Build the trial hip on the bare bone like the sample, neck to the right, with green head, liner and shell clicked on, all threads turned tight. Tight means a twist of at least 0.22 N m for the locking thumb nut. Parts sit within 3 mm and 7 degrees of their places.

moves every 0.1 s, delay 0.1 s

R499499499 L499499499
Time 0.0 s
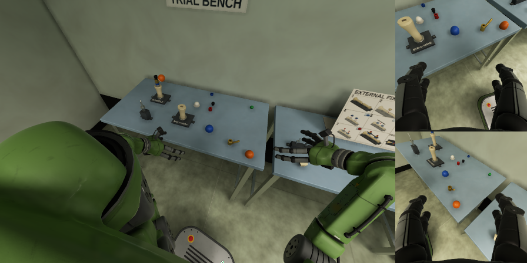C550 R598621335465558573586489549126t518426647i518574647m482574647r482426647e582636246 L472648350550571550567505426126t518574647i518426647m482426647r482574647e475634257 E531550

E490500
L500500499 E466501
R500500499 E432503
E399504
E377505
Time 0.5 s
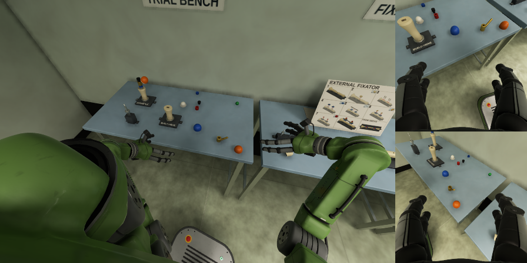C550 R581621348454559567577490563126t518426647i518574647m482574647r482426647e579636258 L454648343542571557578505437126t518574647i518426647m482426647r482574647e471634251 E522550

E371505
E382504
E410503
E446502
hold
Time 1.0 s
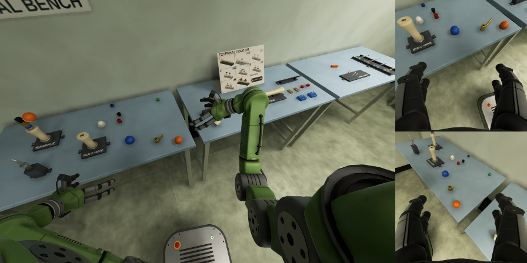C552 R502621370424559529529490595126t518426647i518574647m482574647r482426647e551635294 L400647295503571571600505492126t518574647i518426647m482426647r482574647e465633228 E488552

hold
hold
hold
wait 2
R511498498502499497500t500504500i500496500m500496500r500504500 L501493510499505505500t500496500i500504500m500504500r500496500
R524498496505498494500t500509500i500491500m500491500r500509500 L500487522498511510500t500490500i500510500m500510500r500490500
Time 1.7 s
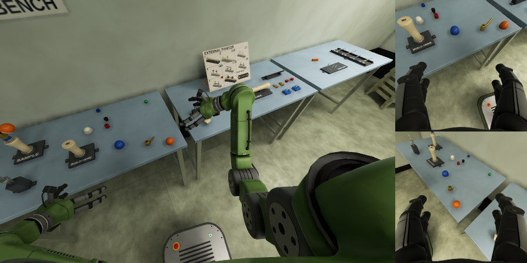C552 R494621369423559525524490597126t518426647i518574647m482574647r482426647e547635297 L396647289499571571600505497126t518574647i518426647m482426647r482574647e466633226 E485552

R536497495508496491500t500512500i500489500m500489500r500511500 L493482532497518516500t500488500i500512500m500512500r500488500
R544497495510494487500t500510500i500489500m500489500r500511500 L485480539497524521500t500490500i500511500m500511500r500489500
R549498494512493483500t500507500i500489500m500489500r500511500 L482476546496531526500t500493500i500511500m500511500r500489500
R551500494513491481500t500505500i500489500m500489500r500511500 L485475548495535529500t500494500i500511500m500511500r500489500
R551502494514489478500t500505500i500489500m500489500r500511500 L501475541496536529500t500495500i500511500m500511500r500489500
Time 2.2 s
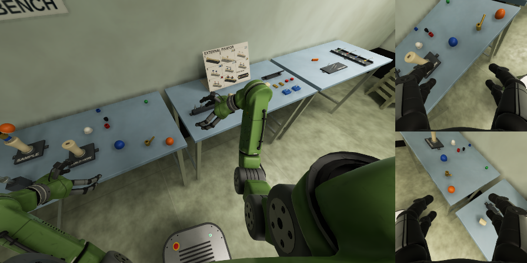C552 R513620368433568529513471595103t518440647i518559647m482559647r482441647e553634297 L391639306501575566586533461103t518560647i518441647m482441647r482559647e448632233 E485552

R552504494514488476500t500506500i500489500m500489500r500511500 L520477531497536528500t500494500i500511500m500511500r500489500
R553505493513487475500t500507500i500489500m500489500r500511500e503485486 L536482520497538528500t500493500i500511500m500511500r500489500e498498516
R552506492511486475500t500508500i500489500m500489500r500511500 L545486512496540529500t500492500i500511500m500511500r500489500
R551509492510485473500t500509500i500496500m500496500r500504500 L548490509496542528500t500492500i500512500m500512500r500488500
R550512493509484472500t500509500i500496500m500496500r500504500 L548494509496543526500t500491500i500512500m500512500r500488500
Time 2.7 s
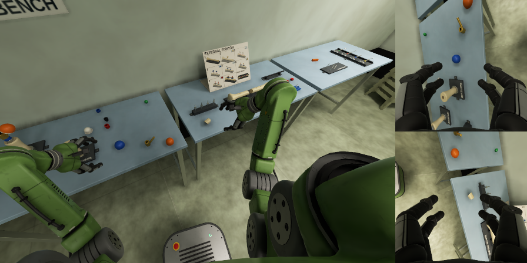C552 R541624365456583536476451584077t518450647i518542647m482542647r482458647e557625289 L402630322503581558518557420076t518549647i518458647m482458647r482542647e441630244 E485552

R549514495507484472500t500509500 L548496512497543525500t500491500i500512500m500512500r500488500
R548516495505484473500t500502500i500490499m500490499r500510499 L548498514497544524500t500491500i500505500m500505500r500495500
R549518494504483473500t500520496i500466491m500466491r500534491 L548499516497545523500t500488500i500505500m500505500r500495500
R548519494503484474500t500504499i500495499m500495499r500505499e504516497 L548500518497545522500t500492500i500501500m500501500r500499500
R548520494501485476500t500499500i500509501m500509501r500491501 L550501522498545522500t500488497i500521494m500521494r500479494
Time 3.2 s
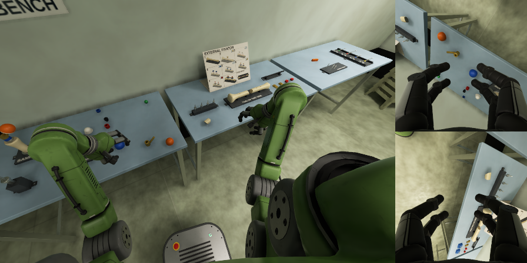C552 R567632363487591539433463564050t518463647i518529646m482529646r482471646e559626284 L427628329506587549433540437049t518535647i518471647m482471647r482529647e446629249 E485552

R547522494499486477500e504517496 L550501527498545520500t500498500i500501500m500501500r500499500
R544521495499488480500 L549502531498542518500t500491498i500510497m500510497r500490497
R540521495499490483500 L546503532499538515500t500500501i500491502m500491502r500509502
R532517496499493487500 L538504528500530511500
R524512497499495491500 L528503523500521507500t500503501
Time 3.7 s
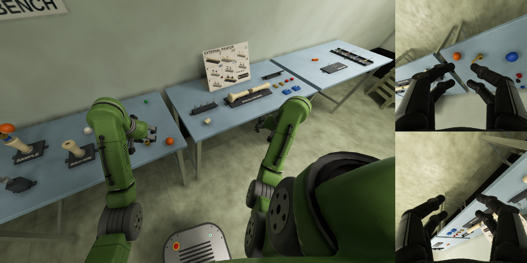C552 R591642361512591539411492545059t518462647i518537647m482537647r482463647e561635282 L453629343508592539400506505028t518524646i518480645m482480645r482520645e452625264 E485552

R512505497 L515501512500511503500
R503500497
R499499497500500499500
hold
hold
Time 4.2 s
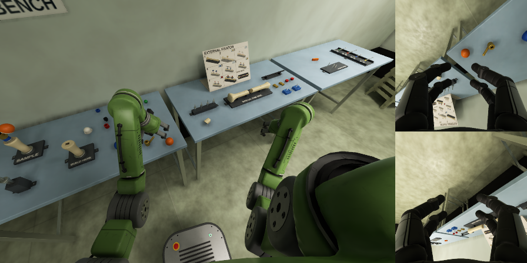C552 R598646360517591539409500541060t518462647i518537647m482537647r482462647e562637281 L460630349509593536403500525038t518527646i518473646m482473646r482527646e455624270 E485552

hold
hold
L499499499
hold
L498499498
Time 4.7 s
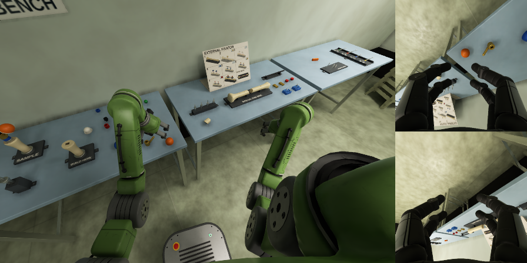C552 R598646360517591539409500541060t518462647i518537647m482537647r482462647e562637281 L460630350509593536403500525038t518527646i518473646m482473646r482527646e455624270 E485552

hold
hold
hold
B502501502
B506506508
B513512517
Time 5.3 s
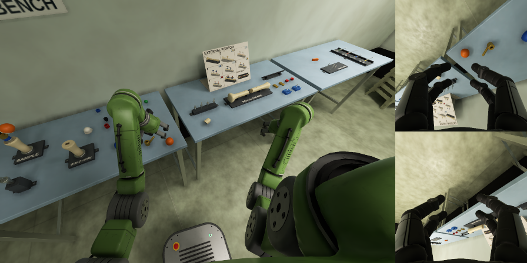C552 R598646360517591539409500541060t518462647i518537647m482537647r482462647e562637282 L460630350509593536403500525038t518527646i518473646m482473646r482527646e454624270 E485552

B520519526
B527525535
B533531542
R497499501 B539536550
B543541556
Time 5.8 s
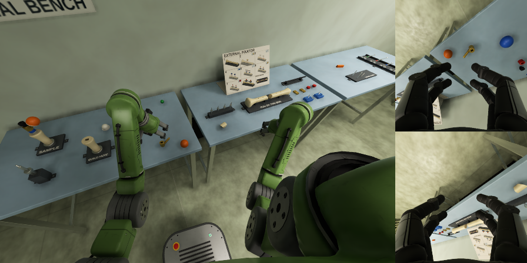C552 R597646360517591539409500541060t518462647i518537647m482537647r482462647e561637282 L459629350509593536403500525038t518527646i518473646m482473646r482527646e453624271 E485552

B546545561
B549548564
B550549567
B551551569
B551551569
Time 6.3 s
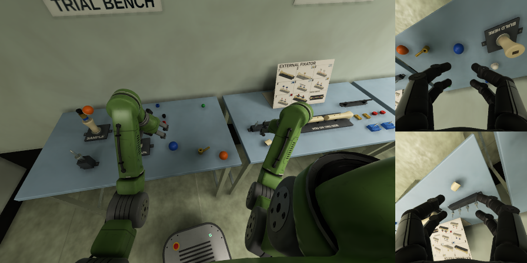C552 R597646360517591539409500541060t518462647i518537647m482537647r482462647e561637281 L460630349509593536403500525038t518527646i518473646m482473646r482527646e454624270 E485552

B551550567
B549548565
B547545562
B542541556
B538536550
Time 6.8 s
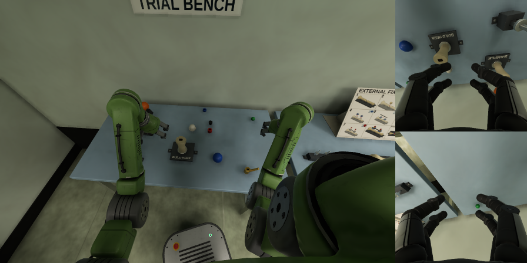C552 R598646360518591538409500541060t518462647i518538647m482538647r482462647e563637280 L460630349510593536403500525038t518527646i518473646m482473646r482527646e455624269 E485552

B533532543
B528526536
B521519527
B514512518
B507506509
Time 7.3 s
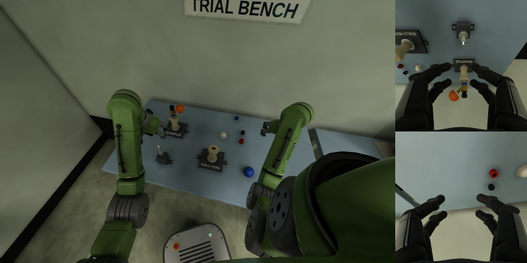C552 R598645360518591538409501541060t518462647i518538647m482538647r482462647e564637280 L461630349510593536403501525038t518527646i518473646m482473646r482527646e456624269 E485552

hold
hold
hold
hold
hold
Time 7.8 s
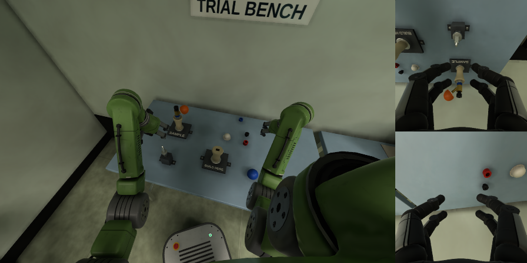C552 R598646360517591539409500541060t518462647i518538647m482538647r482462647e561637282 L460629349509593537403500525038t518527646i518473646m482473646r482527646e454624270 E485552

hold
hold
hold
hold
hold
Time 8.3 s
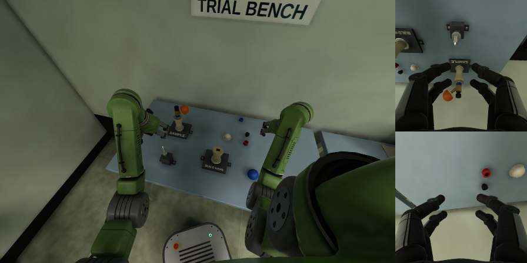C552 R598646360517591539409500541060t518462647i518538647m482538647r482462647e562637281 L460630349509593536403500525038t518527646i518473646m482473646r482527646e455624270 E485552

L503512497
L505526495e502516488
L507534493e503519481
Re500500501 L506534493e502520483
L504530496
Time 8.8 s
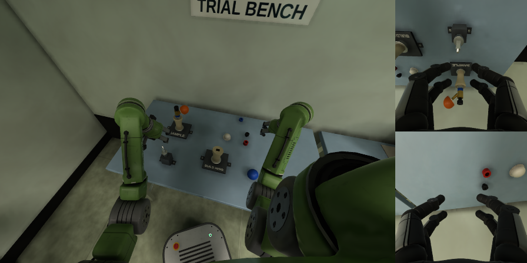C552 R598646360517591539409500541060t518462647i518538647m482538647r482462647e562637281 L462638348509593536403500525038t518527646i518473646m482473646r482527646e456629266 E485552

L501523499
L500513500
hold
hold
hold
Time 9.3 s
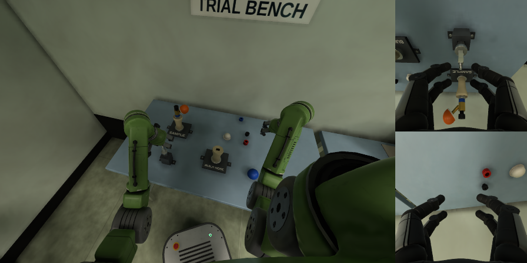C552 R598645360517591539409500541060t518462647i518538647m482538647r482462647e562636281 L463648348509593536403500525038t518527646i518473646m482473646r482527646e456634262 E485552

hold
hold
L500507498t500498500i500502500m500502500r500498500
L500515497t500492500i500508500m500508500r500492500
L500516496t500488500i500512500m500512500r500488500
L499512497t500488500i500512500m500512500r500488500
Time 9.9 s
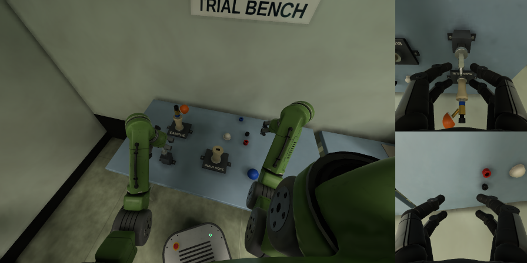C552 R598645360517591539409500541060t518462647i518538647m482538647r482462647e562636281 L464652347509593536403500525029t518522647i518477646m482477646r482523646e456636260 E485552

L499507498t500495500i500505500m500505500r500495500
Lt500488495i500518493m500518493r500482493
Lt500498500i500502500m500502500r500498500
Lt500494498i500509497m500509497r500491497
Lt500476487i500532480m500527483r500473483
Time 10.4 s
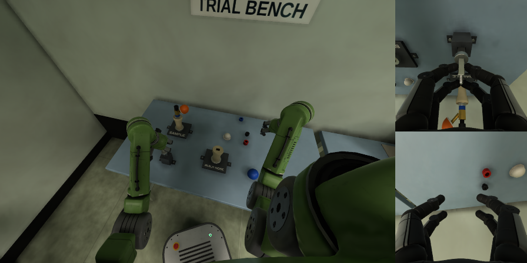C552 R598645360517591539409500541060t518462647i518538647m482538647r482462647e562637281 L463655347509593536403500525009t518512646i518487646m482492644r482508644e456637259 E485552

Lt500462472i500550457m500545460r500455460
Lt500461469i500551452m500544457r500456457
L499497498t500462471i500550455m500543460r500457460
L499488498t500463472
L499477498t500463471i500551453m500544459r500456459
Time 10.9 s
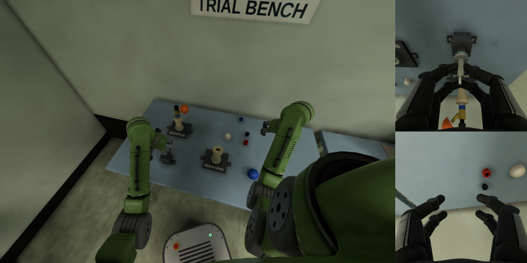C552 R598645360517591539409500541060t518462647i518538647m482538647r482462647e562636281 L463654347509593536403500525005t518509644i518489645m482496642r482504642e456637258 E485552

L500469498
L500464498
L504461499
Re500501501 L512459499e505470510
L528461499499500500500
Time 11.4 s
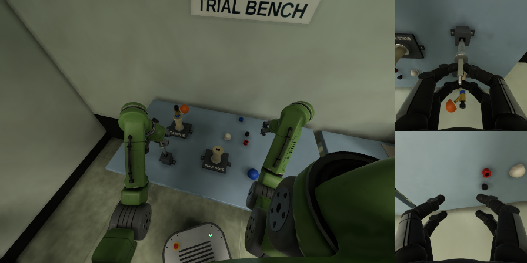C552 R598645360517591539409500541060t518462647i518538647m482538647r482462647e562637281 L465637347509593537403500525005t518509644i518489645m482496642r482504642e456629264 E485552

L543463498t500462471i500552452m500544458r500456458
L553469499
L557472499
L559477499499500500500
L559481499
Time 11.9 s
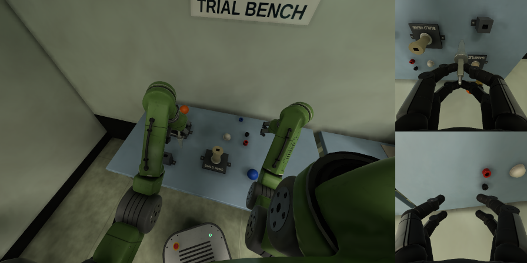C552 R598646360517591539409500541060t518462647i518538647m482538647r482462647e562638282 L489621347509593535403500524005t518509644i518489645m482496642r482504642e466615269 E485552

L560485500
L561490500
L561497499
L557504499500501500500
L542511499
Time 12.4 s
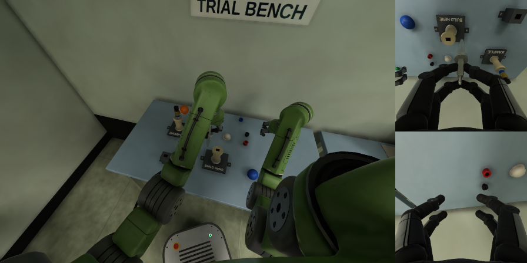C552 R597646360518591539409500541060t518462647i518538647m482538647r482462647e562638281 L521617348508594534403499524005t518509644i518489645m482496642r482504642e482606274 E485552

L525516499
L510512498
hold
hold
L499500499
